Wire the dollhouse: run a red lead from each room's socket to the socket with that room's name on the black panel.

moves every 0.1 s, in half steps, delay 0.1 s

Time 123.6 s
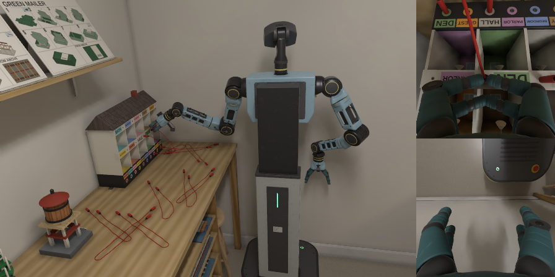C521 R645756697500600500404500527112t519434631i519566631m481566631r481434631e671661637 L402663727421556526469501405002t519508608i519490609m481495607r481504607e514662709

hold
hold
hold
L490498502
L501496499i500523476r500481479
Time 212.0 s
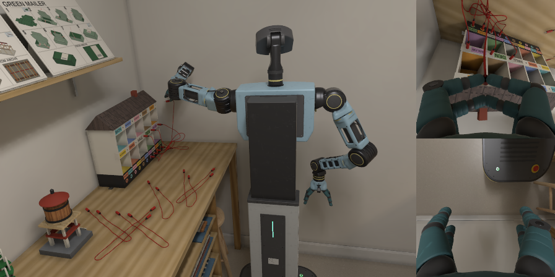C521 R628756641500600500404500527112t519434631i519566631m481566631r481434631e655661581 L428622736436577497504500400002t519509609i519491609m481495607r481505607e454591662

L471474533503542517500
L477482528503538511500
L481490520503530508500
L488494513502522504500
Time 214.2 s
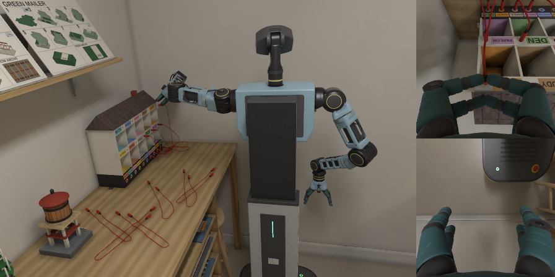C521 R628756641500600500404500527112t519434631i519566631m481566631r481434631e655661581 L414632749434572520472500404002t519508609i519491609m481495607r481505607e454595661

L490498499t500492494i500513490m500509493r500491493
L489496500i500511491m500507494r500493494
L489498500
L487498502m500508494
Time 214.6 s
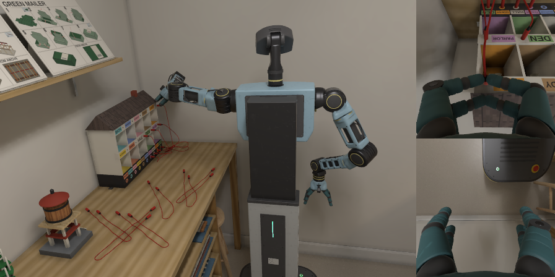C521 R628756641500600500404500527112t519434631i519566631m481566631r481434631e655661581 L412633750434572520471500404002t519509609i519491609m481495608r481505607e454595662

L487498502
L486498500i500512491m500509493r500491493
Lt500491493i500515488m500511491r500489491
Lt500489492i500516486m500513489r500487489
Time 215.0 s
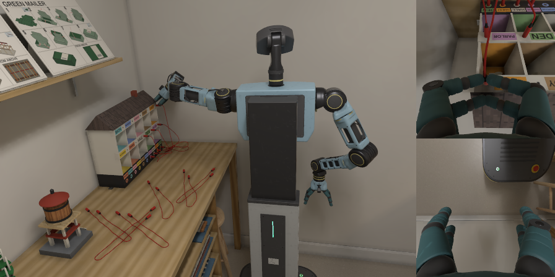C521 R629756640500600500404500527112t519434631i519566631m481566631r481434631e655661581 L410632750434572520471500404002t519508609i519490609m481495608r481505607e455595663

Lt500488490i500518484m500514487r500486487
Lt500487489i500520482m500516485r500484485
L494500497t500486487i500521479m500517482r500483482
Lr500483483
L493500496503500506500t500484485i500523475m500519479r500481479
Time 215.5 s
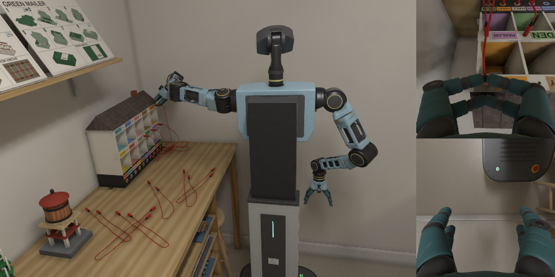C521 R628756641500600500404500527112t519434631i519566631m481566631r481434631e655661581 L410632750434572520471500404002t519508609i519491609m481495607r481505607e455595663

L493498496506500517500e493500490
L493496496509500528500t500484484i500524474e490502485
L493496496511500535500m500519479r500481479
L491498497509500531500
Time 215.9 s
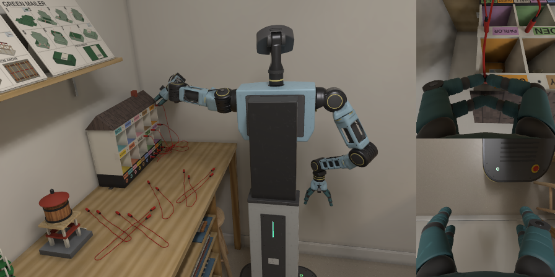C521 R629756640500600500404500527112t519434631i519566631m481566631r481434631e655661581 L410632750427565522471500404001t519508608i519490609m481495607r481504607e454595662

L486500498
L480502498
L474504498
L472506498
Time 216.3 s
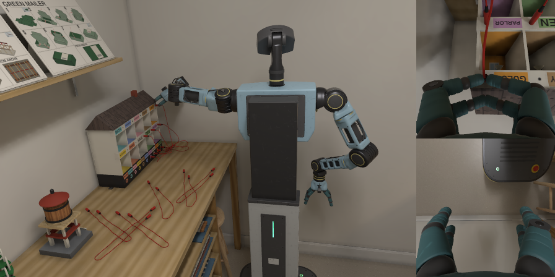C521 R629756640500600500404500527112t519434631i519566631m481566631r481434631e655661581 L410631750421556524471500404001t519508608i519490609m481495607r481504607e453596660

L472508498
L474506498
hold
L480502498
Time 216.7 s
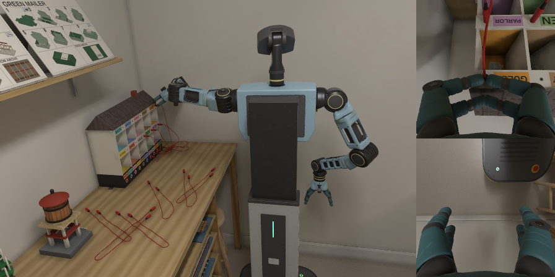C521 R629756640500600500404500527112t519434631i519566631m481566631r481434631e655661581 L408631750421556525470500405002t519508608i519490609m481495607r481504607e453596660

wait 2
L491500497
L503498497t500484485i500523474
L506496497t500489490i500518482m500513486r500487486
Lt500500497i500505494m500500497r500500497
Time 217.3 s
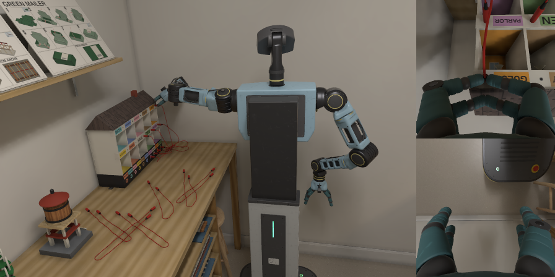C521 R629756641500600500404500527112t519434631i519566631m481566631r481434631e655661581 L408631750421556524471500404002t519508608i519490609m481495607r481504607e453596660

Lt500508500i500494499m500489501r500511501
Lt500509501i500492500m500488502r500512502
Lt500509502i500490501
Lt500504501i500494501
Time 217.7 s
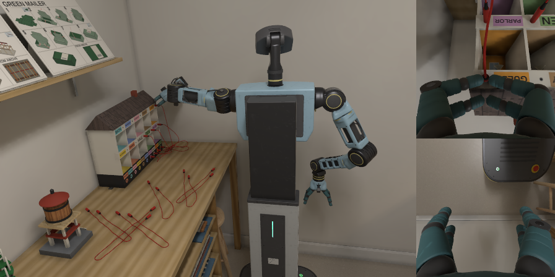C521 R628756641500600500404500527112t519434631i519566631m481566631r481434631e655661581 L408631750421556524471500404010t519514608i519488608m481488607r481511607e453596660

Li500498501
L504498498
L513492495500500497500t500499500i500501500
L525486491500498494500
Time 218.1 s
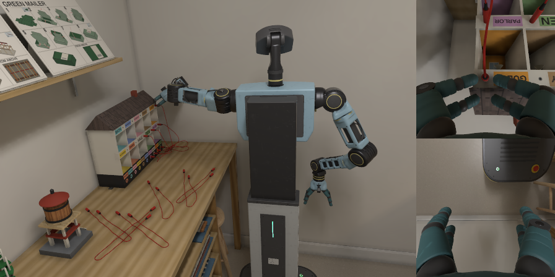C521 R628756641500600500404500527112t519434631i519566631m481566631r481434631e655661581 L409631750421556524471500404019t519518609i519482609m481483609r481516609e453596660

L539476485497498492500
L550470482497498489500
L557466480495498487500
L556466481495496487500
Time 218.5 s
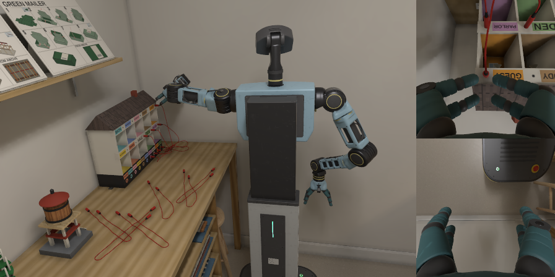C521 R628756641500600500404500527112t519434631i519566631m481566631r481434631e655661581 L414629749423559523472500404018t519517609i519483609m481483609r481517609e452595660

L541474486
hold
L510494495
hold
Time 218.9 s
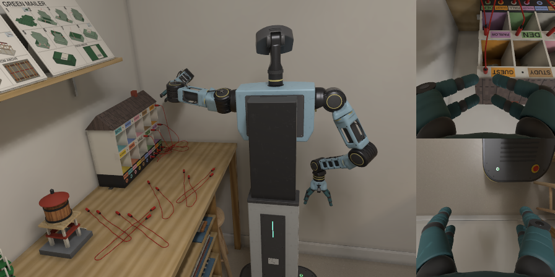C521 R628756641500600500404500527112t519434631i519566631m481566631r481434631e655661581 L421624747426564521473500404018t519517609i519483609m481483609r481517609e452594660

L501498496501500499500
hold
hold
hold
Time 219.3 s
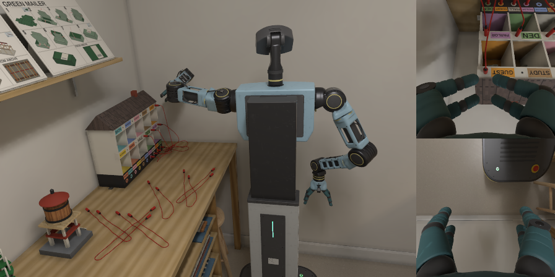C521 R628756641500600500404500527112t519434631i519566631m481566631r481434631e655661581 L422624747426564521473500404018t519517609i519483609m481483609r481517609e452594659

B497500500
B488500500
B474500500
B460500500
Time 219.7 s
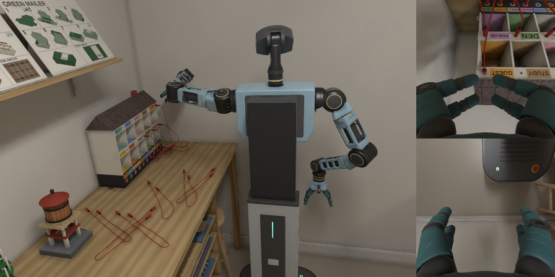C521 R628756639500600499404500527112t519434631i519566631m481566631r481434631e655661579 L421625745426564521473500404018t519517609i519483609m481483609r481517609e452594658

B449500500
B441500499
B436500499
B434500499
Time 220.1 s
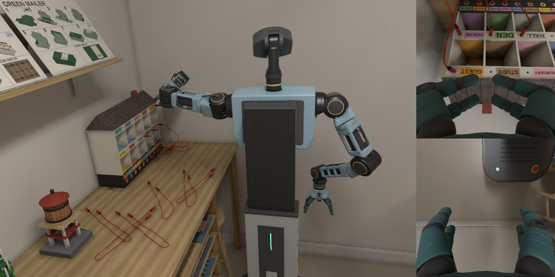C521 R622756617500600500404500527112t519434631i519566631m481566631r481434631e649661560 L415624723426564521473501404018t519517609i519483609m481483609r481517609e446595639

B435500500
B439499500
B447499500
B458500499
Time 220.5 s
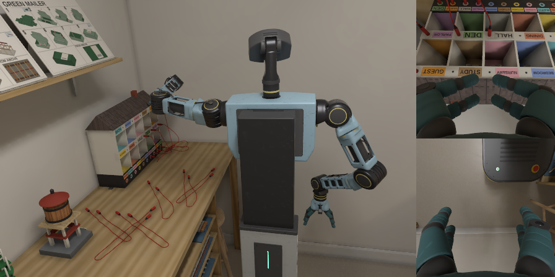C521 R615756592500600500404500527112t519434631i519566631m481566631r481434631e642661535 L408624698426564521473501404018t519517609i519483609m481483609r481517609e440594614

B471500499
B484500500
hold
hold
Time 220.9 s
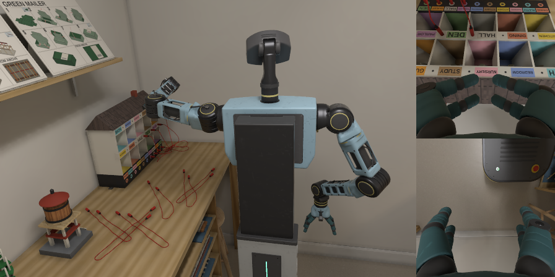C521 R612756581500600500404500527112t519434631i519566631m481566631r481434631e639661522 L405624688426564521473501404018t519517609i519483609m481483609r481517609e436594601

hold
hold
hold
hold
